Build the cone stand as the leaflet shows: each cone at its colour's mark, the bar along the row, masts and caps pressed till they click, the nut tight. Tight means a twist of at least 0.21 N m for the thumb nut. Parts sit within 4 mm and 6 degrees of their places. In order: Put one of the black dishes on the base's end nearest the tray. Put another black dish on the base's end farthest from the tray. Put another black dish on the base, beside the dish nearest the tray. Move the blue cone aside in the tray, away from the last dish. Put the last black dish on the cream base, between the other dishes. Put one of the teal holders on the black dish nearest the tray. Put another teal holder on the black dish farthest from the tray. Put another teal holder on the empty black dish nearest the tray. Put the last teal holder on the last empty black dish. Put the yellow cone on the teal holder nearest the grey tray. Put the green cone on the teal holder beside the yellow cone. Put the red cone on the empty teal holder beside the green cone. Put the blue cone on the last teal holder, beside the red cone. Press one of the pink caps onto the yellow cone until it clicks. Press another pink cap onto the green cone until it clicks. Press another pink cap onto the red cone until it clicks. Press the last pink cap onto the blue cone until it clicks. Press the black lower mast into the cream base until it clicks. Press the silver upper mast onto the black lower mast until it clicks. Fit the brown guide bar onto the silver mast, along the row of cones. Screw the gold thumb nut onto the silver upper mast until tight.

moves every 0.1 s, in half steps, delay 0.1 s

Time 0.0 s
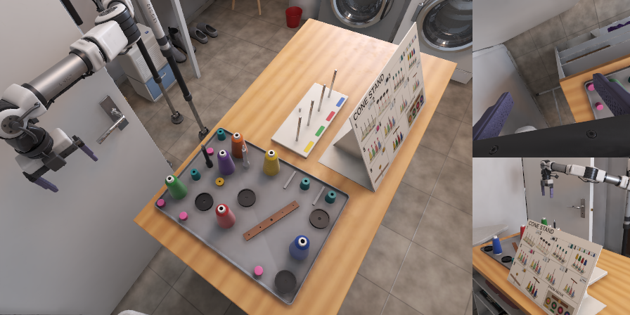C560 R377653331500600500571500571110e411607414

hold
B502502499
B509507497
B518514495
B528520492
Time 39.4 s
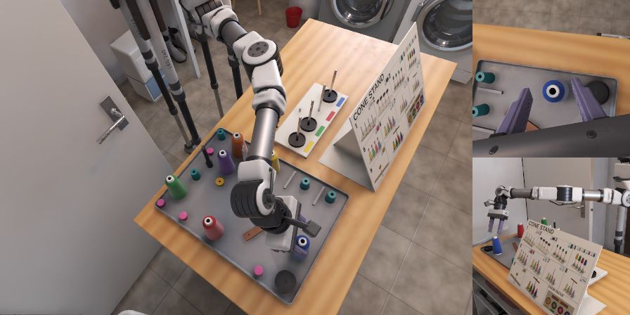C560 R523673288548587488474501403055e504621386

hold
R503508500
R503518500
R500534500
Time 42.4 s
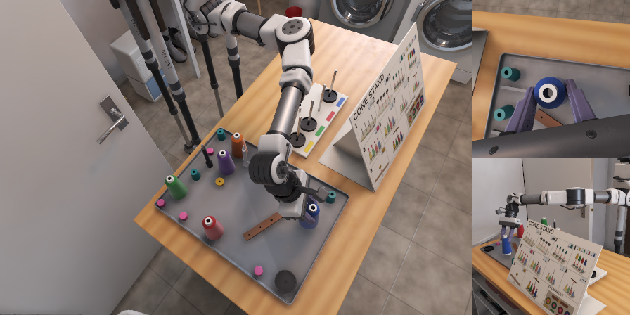C560 R531682308548587487474500403040e526620403

R498524501500500500511
R500512500
R500506500
R500502500
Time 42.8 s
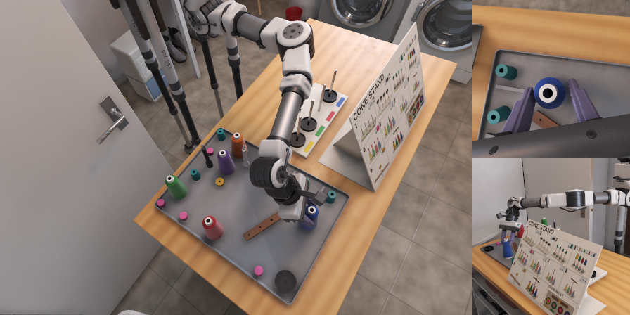C560 R531686308548587487474500403051e526623402

hold
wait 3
R500486500
R500472500500502500500
R499450496500504500500
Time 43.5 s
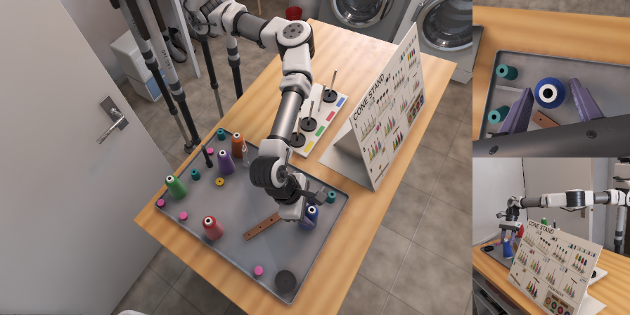C560 R531685308548587487474500403051e526623402

R495436488499508498500
R488436476497518497500
R483452464499526496503
R480472454499532496500
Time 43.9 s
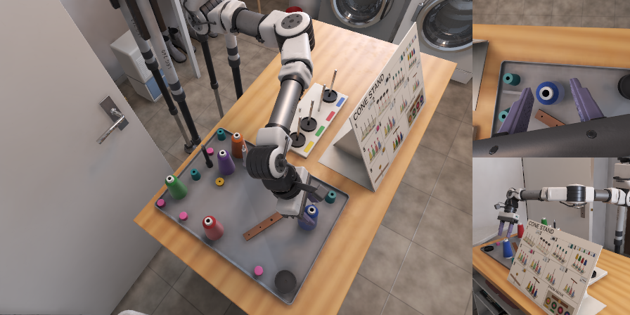C560 R530674306548586483467500405051e526617403

R478486448498536494506
R475498448496538495500
R475506448496538495500
R476512450495538494500
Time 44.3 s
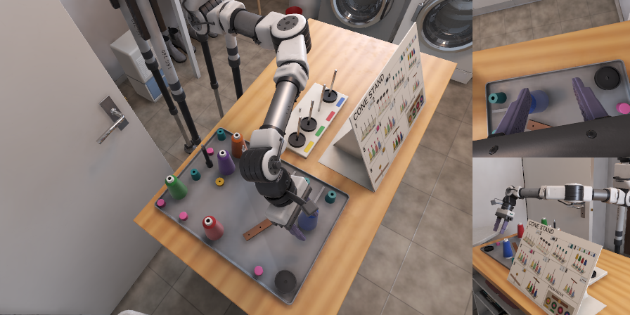C560 R525670295545584469443500418057e523616400

R476516450495538494505
R473522449495538497500
R473526449495538497500
R473528449495538497500
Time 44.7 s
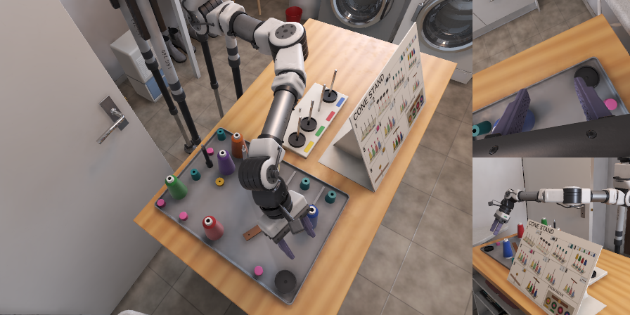C560 R520674284537581455423500437062e521620398

R473534449493538498500
R473540449493538498500
R473548452493538498500
R475556458493532498500
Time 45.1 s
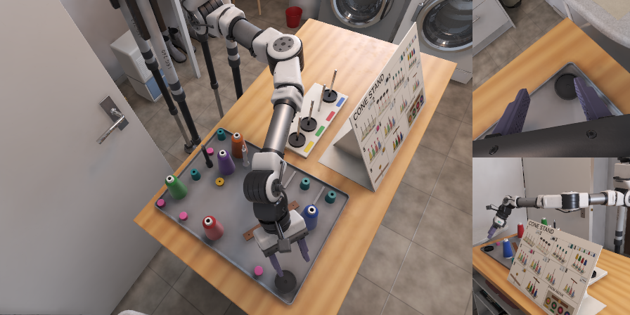C560 R515680275526579445410500457062e519627395

R480560467494526499500
R489552481497516500500
R496538493
R500520500
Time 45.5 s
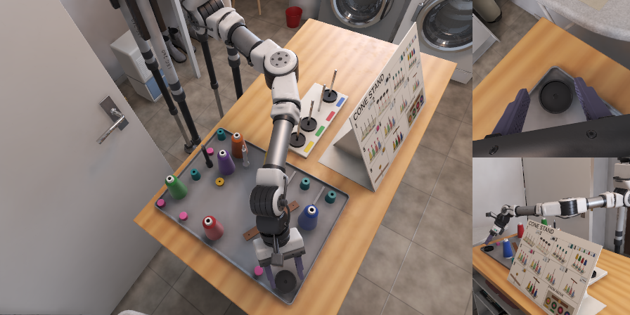C560 R511693268516577438403500475062e517635393

hold
hold
hold
R500508500
R500518500
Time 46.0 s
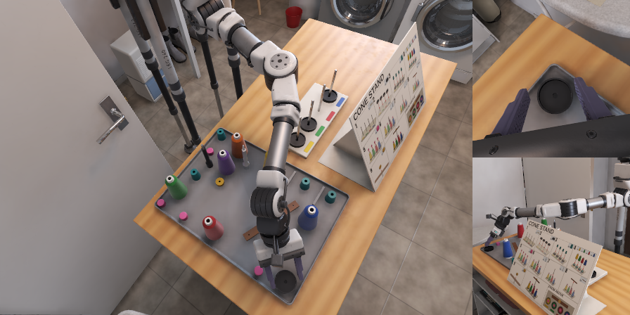C560 R511694268516577438403500475062e517637393

R500532500
R500538500
R498534501
R500520500500500500460
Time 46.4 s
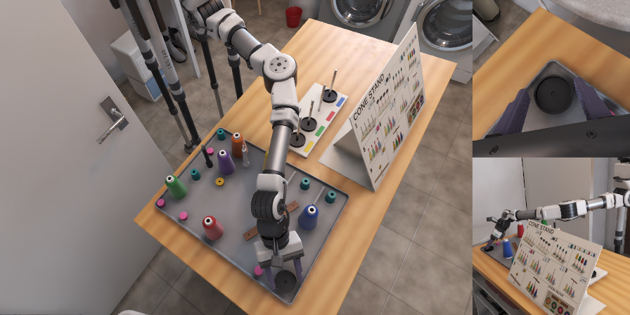C560 R511699268516577438403500475062e516640392

R500510500500500500460
R500506500500500500460
hold
R500502500500500500490
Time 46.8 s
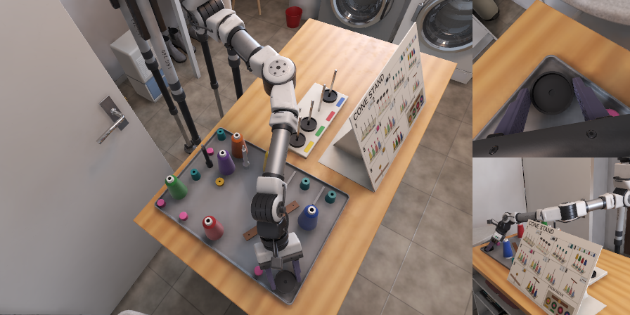C560 R511703268516577438403499475057e515641392

R500502500500500500490
R500502500500500500490
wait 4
R500488500
R501472502
R504444507
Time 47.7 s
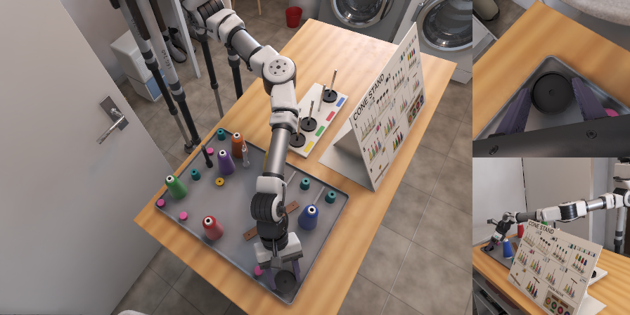C560 R511701268516577438403500475057e516641392

R507424518
R511412538500498500500
R517414558
R524422576500496500500
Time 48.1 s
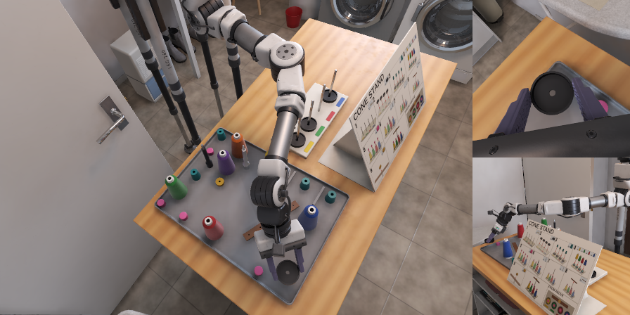C560 R512688272516577438403500474057e521633396

R527432586
R530442592
R530448595503496500500
R532454598
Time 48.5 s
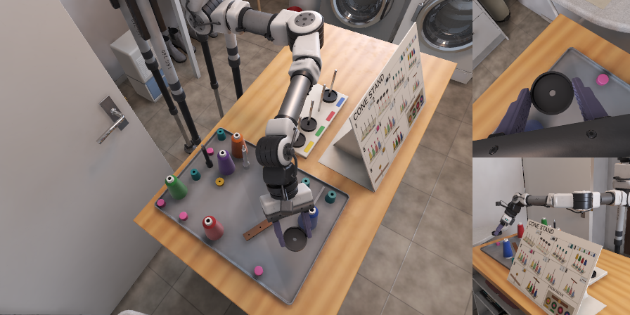C560 R518672291518576438404500472057e534623412

R531458599501496502500
R532464601500496500500
R532466604500496500500
R532468604
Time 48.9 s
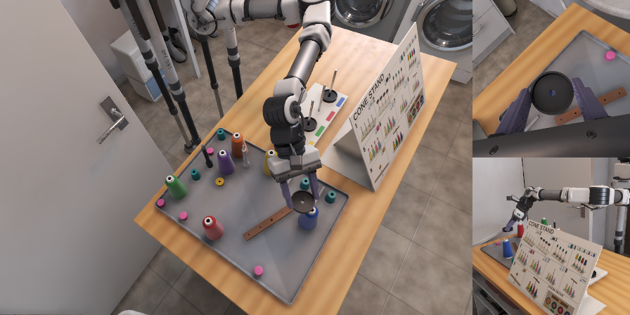C560 R523665309520576438405500470057e543616430

R533470605501496502500
R533474605501496502500
R533476605501496502500e510478612
R533478605501496502500
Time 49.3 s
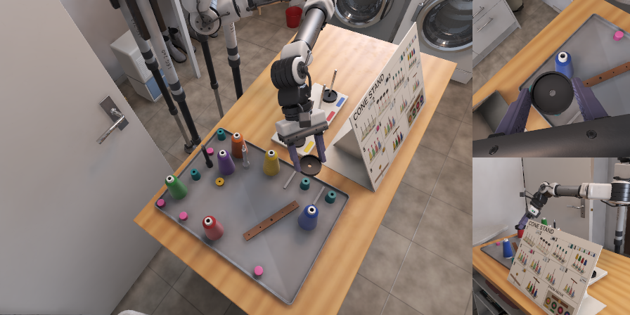C560 R531658334521576439406500467057e548611452

R533480605500496500500
R534484607500496500500
R534484607500496500500
R534486607501496502500
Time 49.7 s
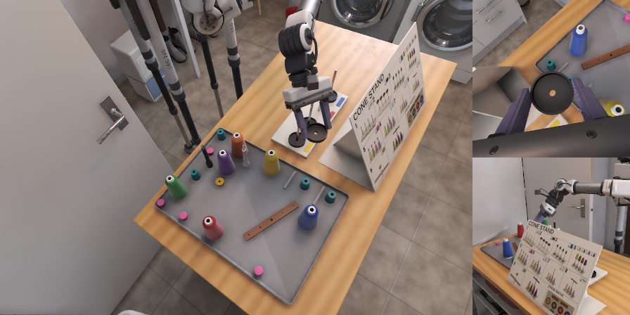C560 R538654355523576439407500464057e548609475

R534490607501496502500
R535494608
R534498610500496500500
R534502610500496500500
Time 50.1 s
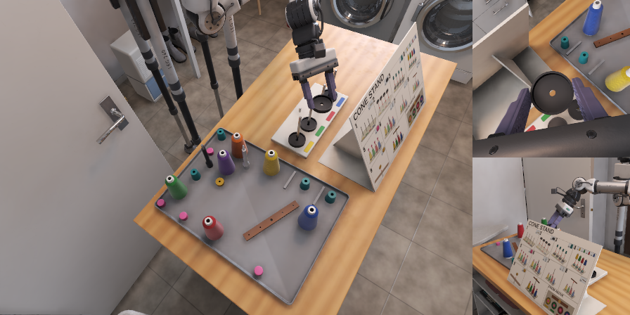C560 R544652375524576440407500462057e542611500

R534508607500496500500
R533514600500496500500
R529524591501496502500
R522536570
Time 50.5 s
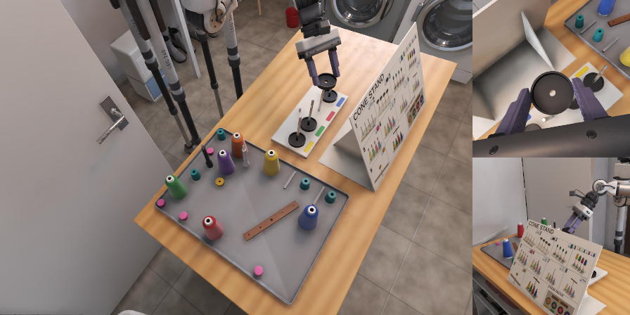C560 R551653399527576441409500459057e530618521

R516544547
R509542524
R502534509500498500500
R501520502
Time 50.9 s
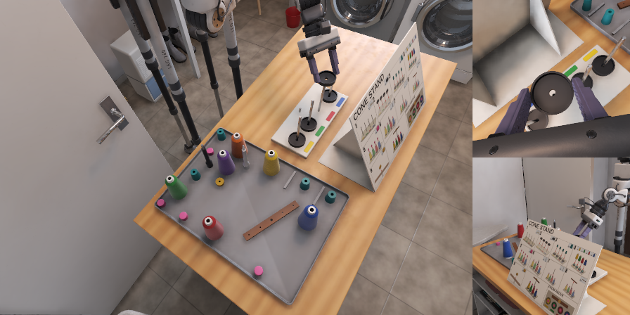C560 R554662408526576441409499459057e522625531

R500506500
R500500500
hold
hold
R500504500
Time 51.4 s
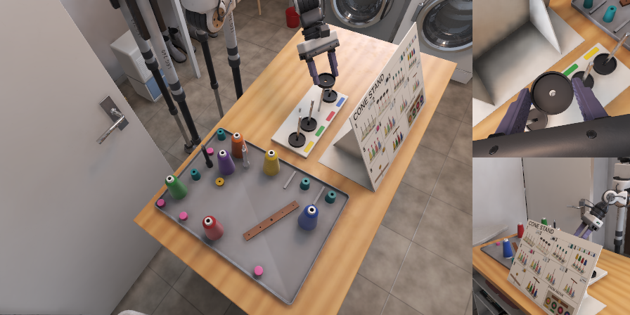C560 R554663408527576441409500458057e522626531

R500508500
R500514500501500502500
R500516500
R500520500
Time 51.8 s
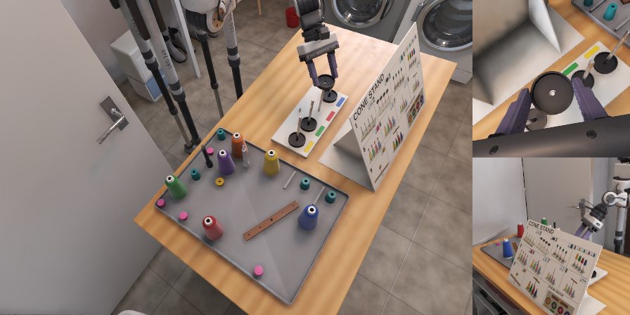C560 R554665408526577442409499458057e522627531

R500524500
R500540500
R500558500
R500570500
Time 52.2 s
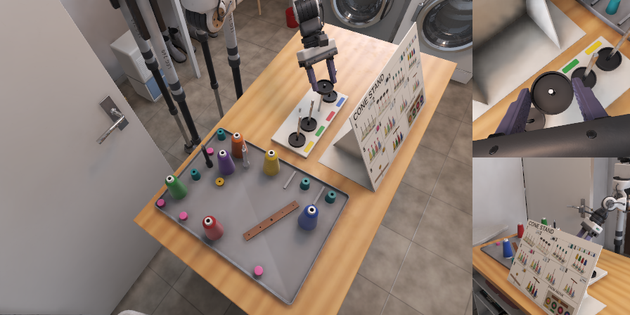C560 R554672407526577442409499458057e523630531

R500574500
R500574500
R500574500
R501566502
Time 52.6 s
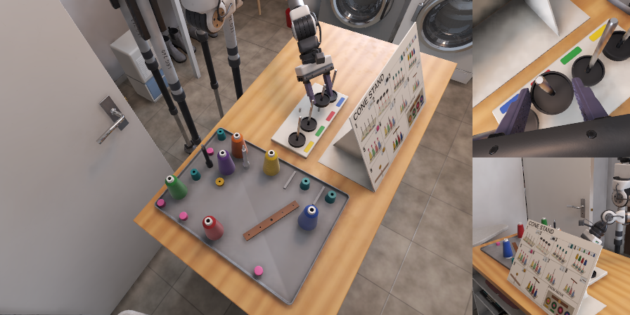C560 R554687407526577442409499458057e523639531

R501556502
R498538501
R500524500500500500510
R500512500500500500509
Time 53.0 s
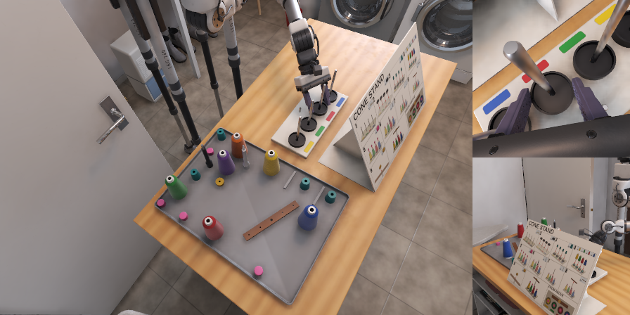C560 R554697407526577442409499458057e522646531

hold
hold
hold
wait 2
R500486500e503484500
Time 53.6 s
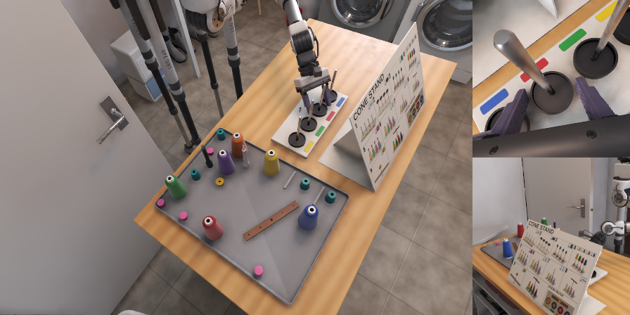C560 R554699407526577442409499458066e522647531

R500470500
R500440500
R499416498
R495396494500504500500
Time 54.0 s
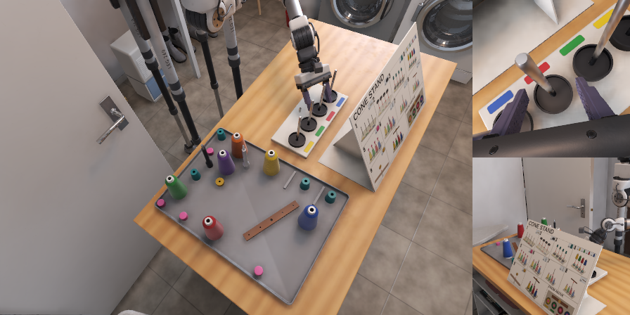C560 R554692408526577442409499458066e522643531

R491392486502510499500
R480396470503520500500
R469408456503530500500
R461426447503536500500
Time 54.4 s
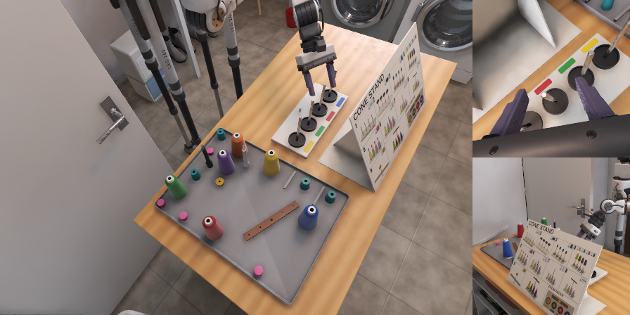C560 R552671405523577441407500464066e525629529

R457444445504538502496
R457458445504540502500
R457468448504540502494
R455476449503540500500
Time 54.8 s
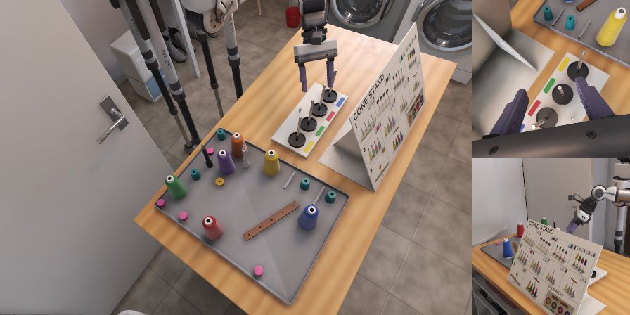C560 R544659395508579439401500487066e533623519

R455480452504540499497
R455484455504540499500
R454488460504540499497
R454492463504538499500
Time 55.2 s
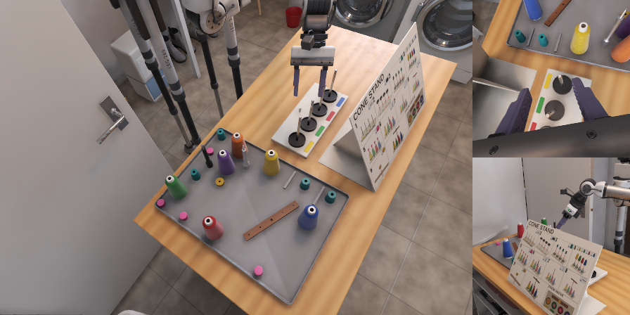C560 R534654384489581443402500519057e541623506

R452496467504538499500
R452498470504540499500
R450500474504540499495
R449502480503540497500
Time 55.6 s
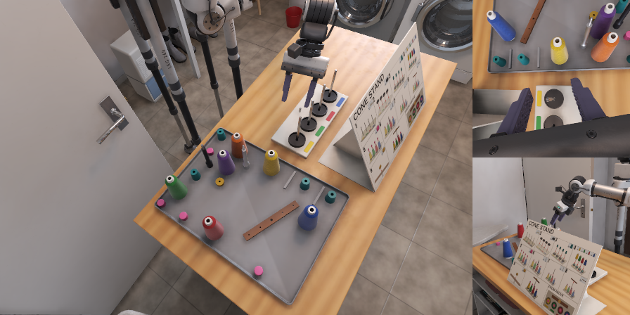C560 R525653378476583449409500542054e546623494

R449504482503540497497
R449506488503540497500
R447508492503538497497
R448510497503538497500
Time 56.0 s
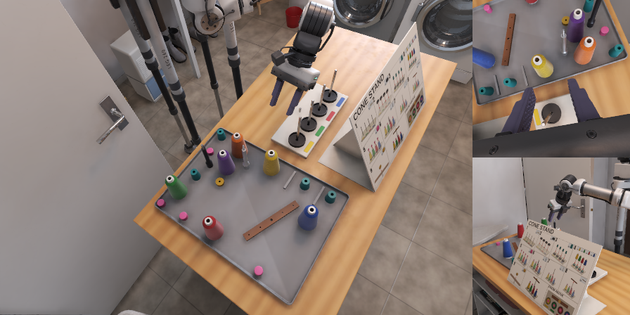C560 R513653373463585462428500569046e550625482

R446512501505540496500
R444514505502540496500
R444516508502540496496
R443518513502540496500
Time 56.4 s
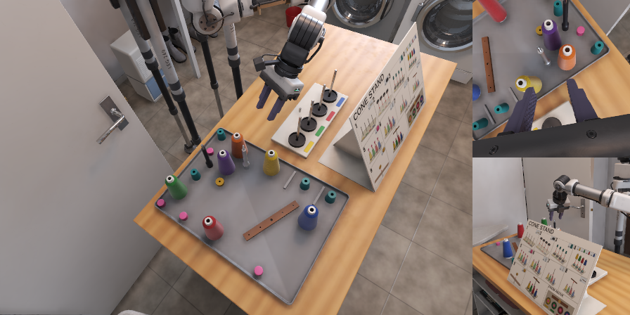C560 R502656373457587475450500587043e551626473

R443520516502540496500
R441524520502538496500
R443526522502538496500
R442530524502540496500
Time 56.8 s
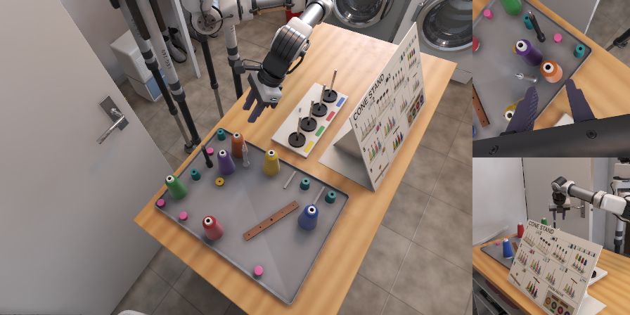C560 R490660376454588488476500597039e552628464

R442534527502540496500
R440538531499540496500
R440544531499540496500
R440556531499540496500
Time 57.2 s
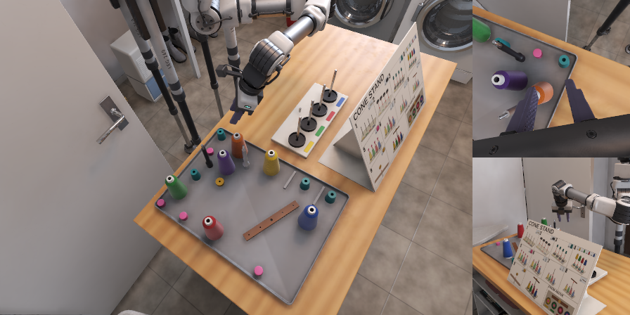C560 R478667382456590502504500600039e552631456

R445568530499538496500
R456578526500530497500
R470578517500520497500
R485564510
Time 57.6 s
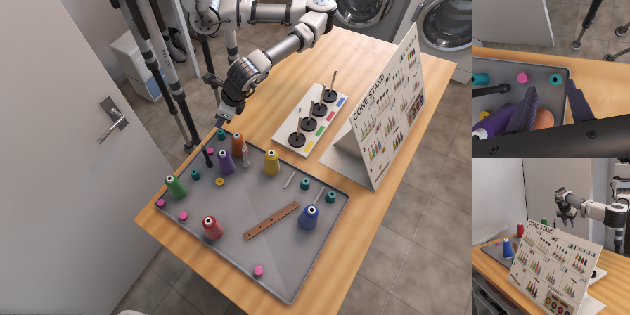C560 R467680388460591512530500595039e550637448

R494542502
R500520500500500500500
hold
R500500500
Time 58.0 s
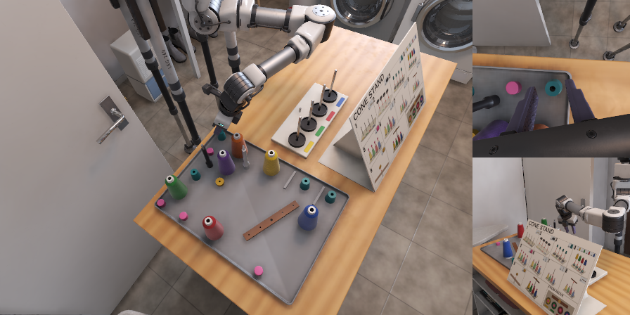C560 R465690389461591514534500594039e550641447

R500500500
R500502500
R500508500
R500518500
R500530500
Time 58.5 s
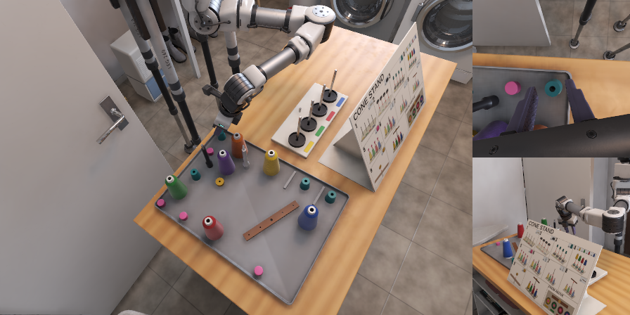C560 R465691389461591514534500594039e550642447

R500538500
R500532500
R500520500498500501461
R500510500
